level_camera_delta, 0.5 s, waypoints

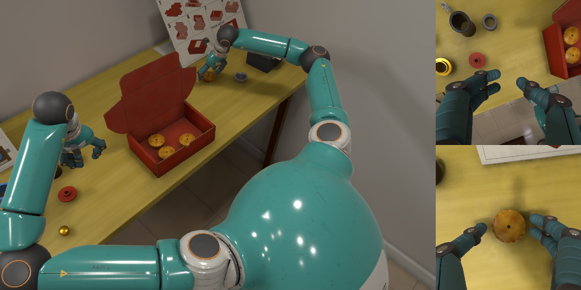R 9 851 1057, -24 92 30, 74 -3 67, 65, tips 0 -41 145, 12 40 147, -12 41 147. L -303 712 521, -2 97 22, 92 -7 39, 23, tips 0 21 145, 12 -19 146, -12 -19 146. Base. Camera 883, 4 78 63, 100 -5 0

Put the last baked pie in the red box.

R500508500500500500491t500505500i500495500m500495499 L500500500500500500501t500500500i500500500m500500500 B500500500
